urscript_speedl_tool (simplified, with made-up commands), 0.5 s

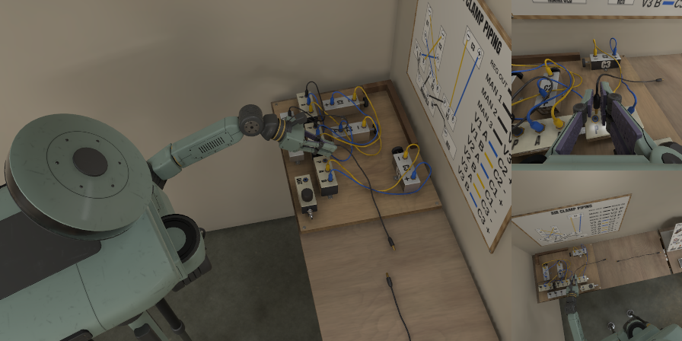R 67 1193 963, 85 52 -5, -4 -4 -100, 11. Base. Camera 1326, -10 80 60, 99 12 0

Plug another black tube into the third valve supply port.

speedl(in_tool([-0.044, -0.002, 0.022, 0.00, 0.00, 0.00]), a=5)
rq_move(255)
set_base([0.000, 0.000, 0.000])
